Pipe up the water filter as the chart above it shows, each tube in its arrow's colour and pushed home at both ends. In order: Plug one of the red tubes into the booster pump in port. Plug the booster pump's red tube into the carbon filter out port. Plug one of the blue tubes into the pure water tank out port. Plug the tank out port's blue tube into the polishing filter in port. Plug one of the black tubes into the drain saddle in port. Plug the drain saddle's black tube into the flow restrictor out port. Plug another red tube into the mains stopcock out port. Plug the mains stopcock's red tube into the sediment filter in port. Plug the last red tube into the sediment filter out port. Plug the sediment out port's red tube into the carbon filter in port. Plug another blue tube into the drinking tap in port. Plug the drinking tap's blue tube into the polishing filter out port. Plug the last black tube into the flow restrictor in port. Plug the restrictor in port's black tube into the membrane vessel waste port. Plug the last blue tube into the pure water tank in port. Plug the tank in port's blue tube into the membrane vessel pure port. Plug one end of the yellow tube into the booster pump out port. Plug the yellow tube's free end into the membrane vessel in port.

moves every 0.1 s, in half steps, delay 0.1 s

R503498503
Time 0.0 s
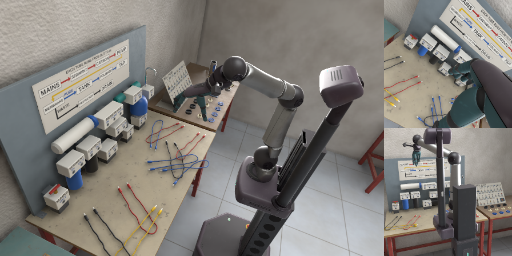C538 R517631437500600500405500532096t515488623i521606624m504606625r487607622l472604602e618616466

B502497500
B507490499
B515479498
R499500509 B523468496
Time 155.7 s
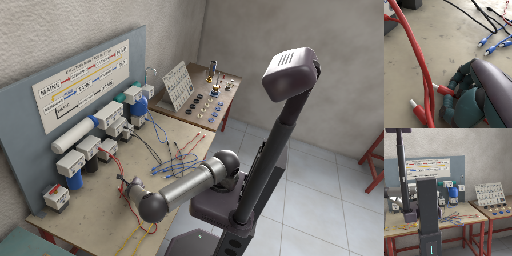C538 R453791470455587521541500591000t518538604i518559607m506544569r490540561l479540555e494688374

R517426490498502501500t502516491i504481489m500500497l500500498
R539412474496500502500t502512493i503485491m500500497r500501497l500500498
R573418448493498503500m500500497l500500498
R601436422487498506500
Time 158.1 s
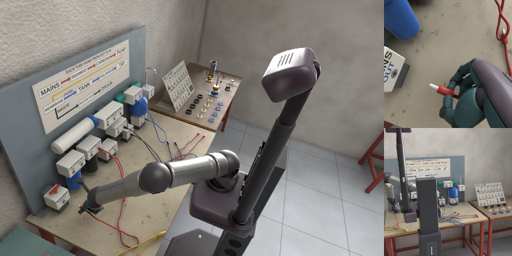C538 R405773418438576478531549582000t518538604i518559607m506546562r489543556l478541551e491660384

R440526527
Rt505526480i507472477
R490504507t504523484i506474481m500500499r500501499l500501499
Rt503519487i505477484m500501498r500501498l500501498
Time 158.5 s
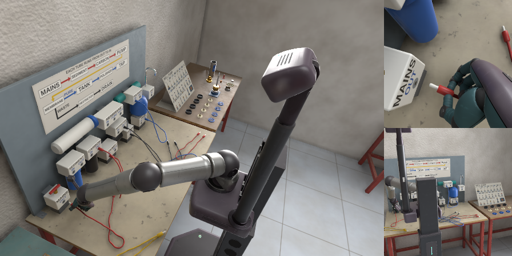C538 R397776421438576478531549581000t518538604i518559607m506546562r489543556l478542551e486667388

Rt502516491i504481488
Rt502512494i503485491m500500499r500501499
R501498502497498499500t502512493m500499501l500500501
R492496501493492490500
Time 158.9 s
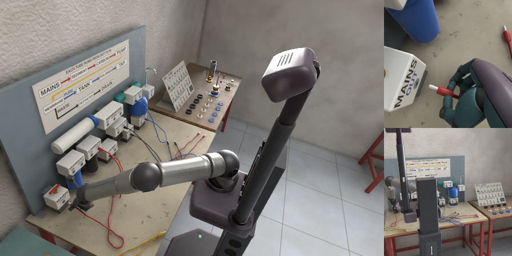C538 R397777421438576478531549581001t517536605i519559608m506546560r490544554l478543549e486667389

R482492504488486479500m500499502r500500501
R475490509491486480500
R475492509493490485500
R480496509
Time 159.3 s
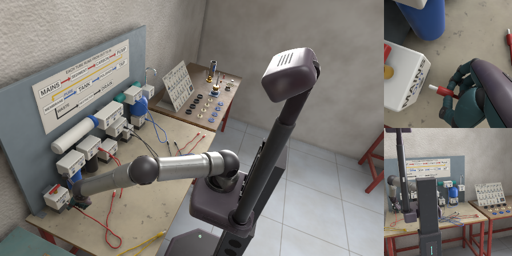C538 R394776421447580471530550581000t518536604i519559607m506545562r490544555l477543550e482666397

R482498508
R484498509
R486498508
hold
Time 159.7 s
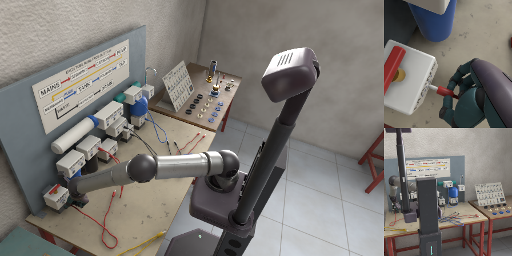C538 R391776422448580470530550581000t518536604i519559607m506545562r490544555l477543550e481668399

hold
R498496501l501499501
R498496501t503516491i503482488
Rt503519489i504479486
Rt504522486i505477483
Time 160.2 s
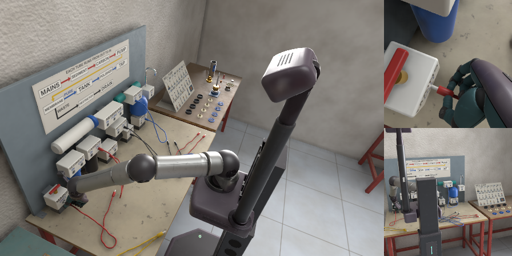C538 R391776423448580470531550581000t518536604i519559607m506545562r490544555l478542551e481669399

Rt505526481i506474478
R498496501499502498500t505529478i507472475
R496496502499506498500i507472476
R491494504i508471475
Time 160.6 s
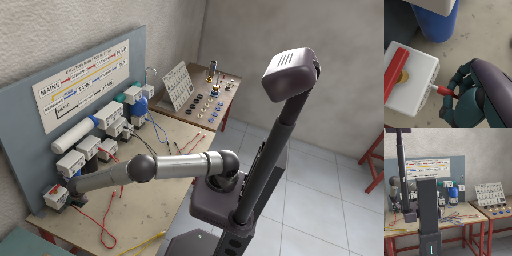C538 R390776422449580470531550581000t518537604i518559607m506545562r490544555l478542551e481669400

R487494506499504498500i508470475
R482492508
R479492507
R475492509
